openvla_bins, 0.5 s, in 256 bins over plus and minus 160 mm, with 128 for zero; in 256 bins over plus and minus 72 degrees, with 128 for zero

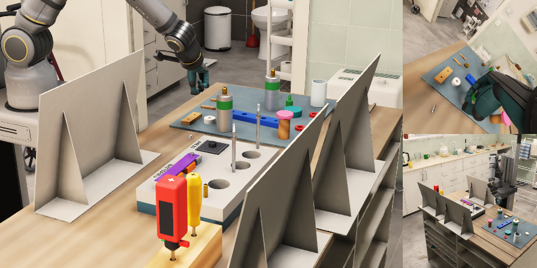R -9 -108 1694, 0 93 37, 52 -31 79, 0, tips 14 33 90, 16 43 92, 5 37 60. Base. Camera 689, -1 -92 -39

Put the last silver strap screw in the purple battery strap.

124 145 137 127 94 114 1 128 128 128 128 128 128 128 128 128 128 128 128
